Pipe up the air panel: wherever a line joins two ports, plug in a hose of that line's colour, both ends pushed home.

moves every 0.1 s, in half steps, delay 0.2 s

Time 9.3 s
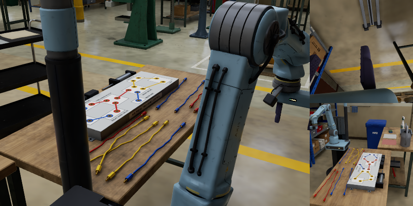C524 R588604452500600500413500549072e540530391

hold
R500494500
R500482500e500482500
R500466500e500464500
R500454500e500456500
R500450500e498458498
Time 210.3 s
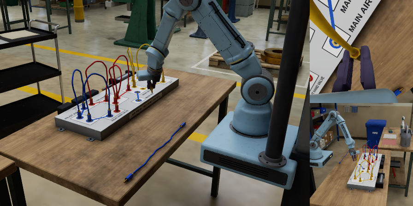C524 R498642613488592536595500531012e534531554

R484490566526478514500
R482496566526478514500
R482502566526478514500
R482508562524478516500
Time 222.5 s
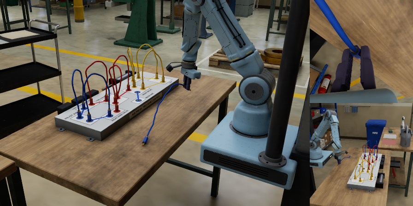C524 R538643615489599494453500588014e546528568

R450484558492522528500
R428488538492524528500
R418494520492524528500e494514518
R414498506494524528500
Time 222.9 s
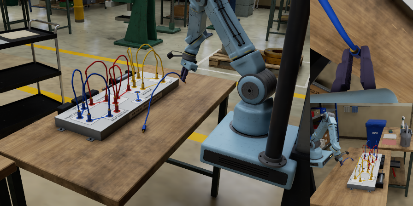C524 R532638631468594490470500595014e551531581

R412500500496524530500
R414500498498524530500
R414502496498524528500
R412504496500524528500
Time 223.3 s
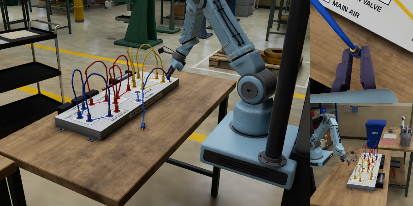C524 R514637634447585493488500599014e550534584

R416506498500524530500
R420512498502524530500
R428518498504524528500
R442524500504524528500
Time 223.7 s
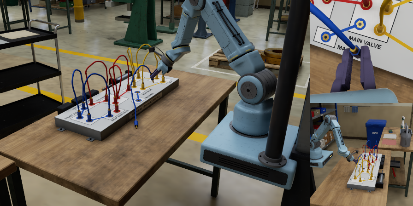C524 R495637634430571504506500600014e548537586

R458528502504522524500
R470532502504514514500
R478528500
R488516502
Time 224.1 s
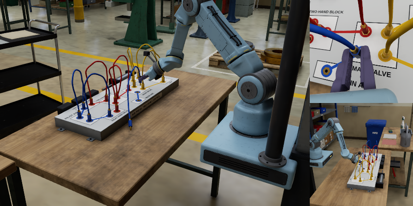C524 R482641635419555519523501597014e542544589

R496506500500500500500
hold
hold
hold
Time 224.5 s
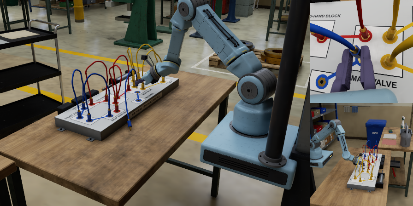C524 R479645635418553521525500597014e538547590

hold
R504510500
R506518500
R504518500
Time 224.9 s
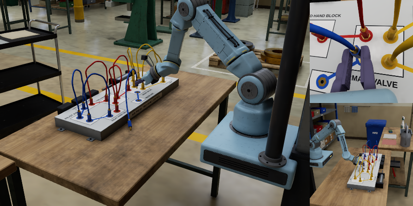C524 R479645635418553521525500597014e538547590

R500514500
R500514500
R500516500
R500518500
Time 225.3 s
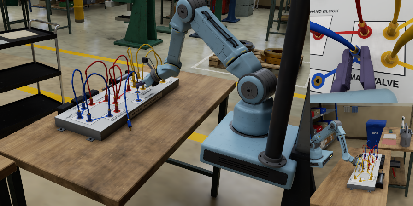C524 R480649635418553521525500597014e537550592

R500518500
hold
R500514500
hold
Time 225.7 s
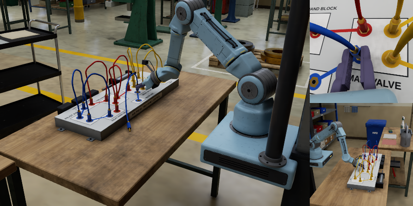C524 R479651635418552521525500597014e536552593

hold
R500520500
R500530500
R500540500
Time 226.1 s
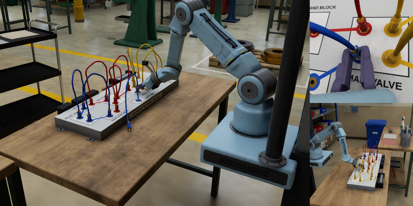C524 R479652635418552521525500597014e536553593

R500548500
R500548500
hold
R500526498
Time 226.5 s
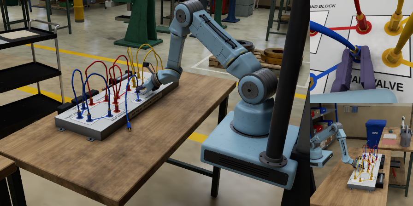C524 R479654635416550521525500597014e535555595

R500514498
R500502498
R502492498
R502488500
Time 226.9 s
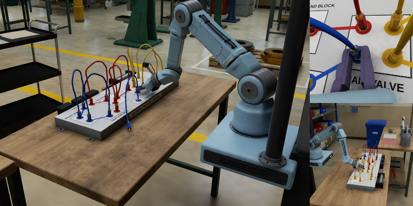C524 R479654635417551522525500597014e535555594

hold
hold
R502488498500500500512
hold
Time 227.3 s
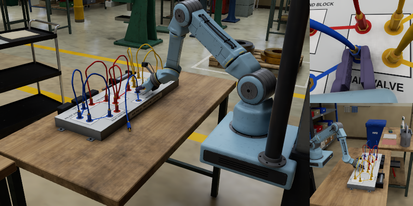C524 R479654635418554521525500597014e535554593

hold
hold
R506490498
R520468498
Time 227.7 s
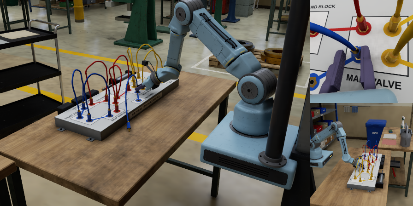C524 R480652635418554522526500597026e535552593

R532446494498506496500
R540438484496518486500
R530446460494526480500
R512468434492530478500
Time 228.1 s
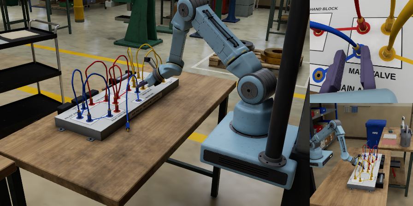C524 R484646635419555523527500596026e539546590

R498488416490532478500
R490500410488532478500
R486504408488532478500
R484506408486530480500
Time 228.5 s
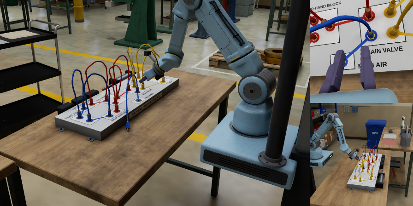C524 R487638619437569536550500587026e538532565

R482506408486530482500
R484506410486530482500
R482508408484530482500
R482508408482530484500
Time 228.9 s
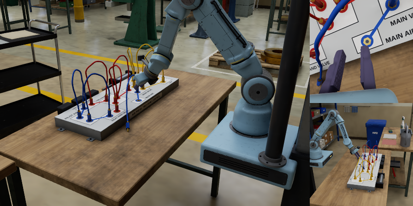C524 R484639602455580540566501575026e534530548

R484508410482530486500
R484510412480530486500
R484514414480530488500e488514452
R486518416480530488500e484518458
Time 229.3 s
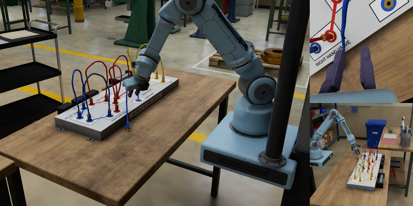C524 R481641582474589536582500558026e531531531

R488520428478530490500e484518476
R490522444478530492500e482516496
R494518464482524494500e486512504
R498508484e492506504
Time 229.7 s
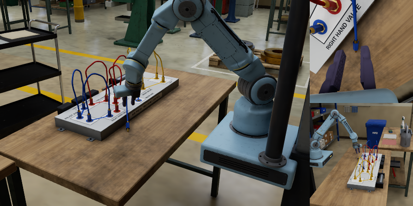C524 R477645562491597524594500535026e527536522

hold
hold
hold
R502532500486508496500
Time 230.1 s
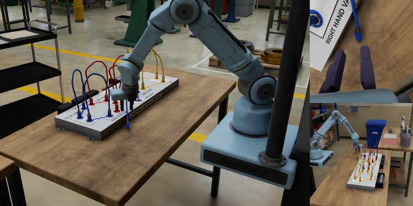C524 R476646559494598519596500527026e526536523

R504562500472518494500
R502570502468522494500
R502562498468520494500
R502548496472516496500
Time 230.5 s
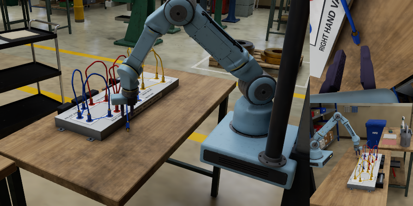C524 R477655559499600506598500519026e522539530

R500538498478514498500
R502526498488508500500e488520526
R502520500496502500500
R500516498
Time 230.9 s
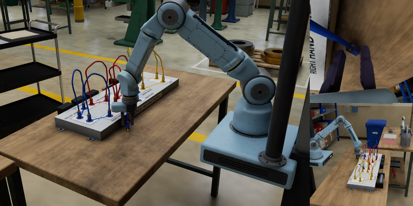C524 R477665558501599488600500507026e517546545

R500512500
R500506500
hold
R500500500500500500474
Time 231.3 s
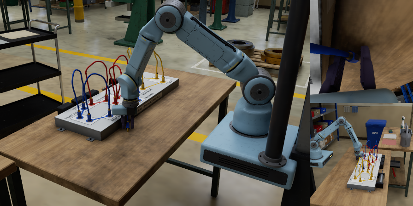C524 R477668558501599487600500507026e515549546

hold
hold
hold
hold
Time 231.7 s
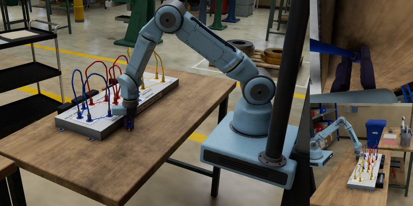C524 R477668558501599487600500507014e515549546

hold
hold
hold
R500482500504496500500
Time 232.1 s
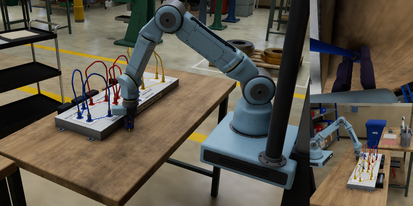C524 R477668558501599487600500507013e515549546

R500462502510490500500
R502452508518484502500
R502454516524478504500
R504452526526476506500
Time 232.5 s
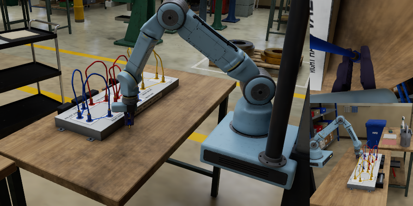C524 R477662559501600493599500512013e517546543

R506450538528476506500
R510454546528476508500
R510458548526474508500
R510460550526474510500
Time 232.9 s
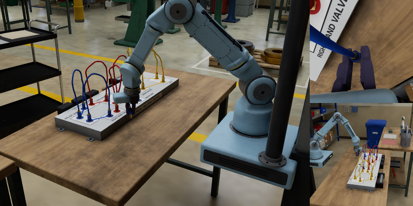C524 R478652565496599512595500530013e523539534

R510462554526476512500
R512466556524476512500
R512470558524476512500
R510476560524476516500
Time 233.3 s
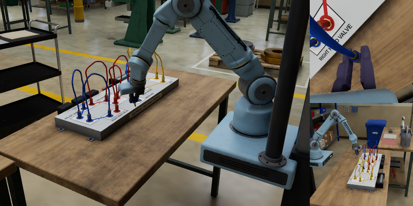C524 R481644577484594529588500548013e529533531

R512482560522476516500
R514488564520474516500
R512494566520474518500e506498548
R510500564520476520500e498504556
